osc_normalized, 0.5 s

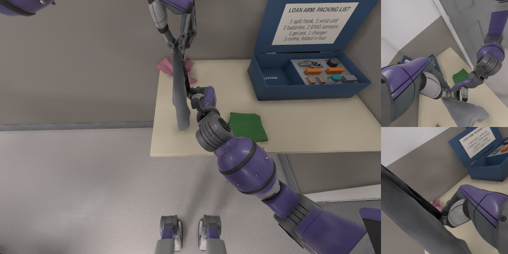R 517 2 909, 63 65 -42, 72 -69 0, 0, tips 14 39 125, 20 50 125, 4 49 126, -13 47 122. L 471 26 1098, 0 -9 -100, 0 100 -9, 0, tips 14 -38 126, 20 -52 126, 4 -52 126, -12 -46 120. Base. Head 0 60. Camera 155 0 1290, 50 0 -87, 0 -100 0

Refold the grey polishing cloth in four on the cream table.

[-0.021, -0.093, 0.019, -0.088, 0.048, 0.113, 1.00, 0.000, 0.000, 0.000, 0.000, 0.000, 0.000, 0.000, 0.000, 0.000, 0.000, 0.000, 0.000, 0.004, 0.019, 0.000, -0.001, 0.000, -0.142, 1.00, 0.000, 0.000, 0.000, 0.000, 0.000, 0.000, 0.000, 0.000, 0.000, 0.000, 0.000, 0.000, 0.000, 0.000, 0.000, 0.000, 0.000]
